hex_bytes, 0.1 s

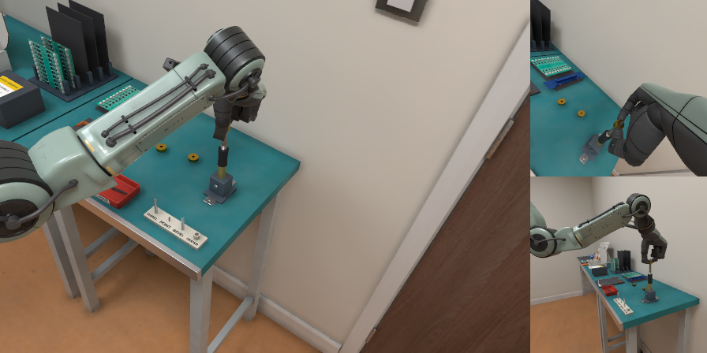R -12 522 674, -10 99 3, 29 0 96, 6, tips 22 37 129, 24 72 131, 8 54 78, -14 50 69. Camera 702, 9 69 72, 99 -13 0

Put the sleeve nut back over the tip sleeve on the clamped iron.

80080385E800800800FFF800800800800800800800800800800800800
